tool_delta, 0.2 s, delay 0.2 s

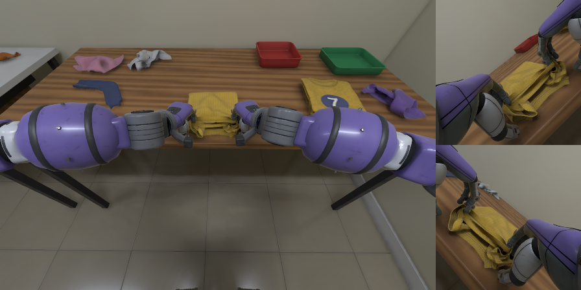R 67 396 391, -9 95 30, -27 -32 91, 38, tips 14 21 124, 21 74 126, 4 73 126, -13 73 122. L -92 396 385, 7 95 31, -22 32 -92, 43, tips 15 -20 124, 21 -77 125, 5 -79 125, -13 -74 122. Base. Head 0 52. Camera 435, 0 78 62, 100 0 0

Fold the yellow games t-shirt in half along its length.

R502491498516500500506t501497500i500502500m500504499r500503500 L501508498484500500504t500503500i500497501m500500501r500497500 E500500
